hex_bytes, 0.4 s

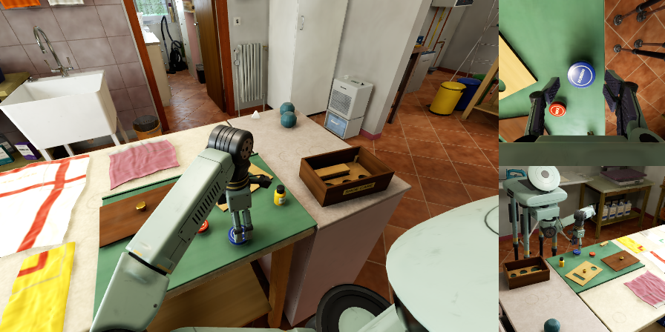R -42 484 371, 0 100 0, 29 0 -96, 75. Base. Camera 567, -2 62 78, 100 3 0

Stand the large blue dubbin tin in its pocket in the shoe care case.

7FD7FF8308008008005FC800800800
